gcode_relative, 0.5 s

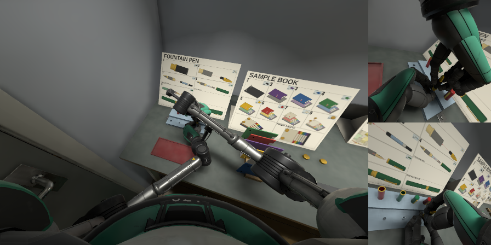R 483 -57 89, 1 0 -100, 71 -71 1, 2, tips 16 39 124, 23 54 125, 6 57 125, -10 43 56, -22 41 51. L 481 -57 47, 77 -40 -50, -46 -89 1, 1, tips 15 -38 124, 23 -53 125, 6 -55 125, -10 -43 56, -22 -42 51. Base. Head 1 50. Camera 99 2 572, 60 1 -80, 2 -100 0

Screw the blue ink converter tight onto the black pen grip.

T1 G91 G1 X-0.1 Y-0.2 Z0.7 A-0.2 B0.1 C42.3 S0.0
T1 M100 (thumb) -0.9 2.9 -1.0
T1 M100 (index) 0.1 -2.4 -0.7
T1 M100 (middle) 0.0 -1.7 -0.7
T2 G91 G1 X0.0 Y0.0 Z0.0 A0.0 B0.0 C0.0 S9.8
T2 M100 (thumb) 0.0 11.2 2.3
T2 M100 (index) 1.0 -7.0 1.3
T2 M100 (middle) 0.1 -7.4 1.1
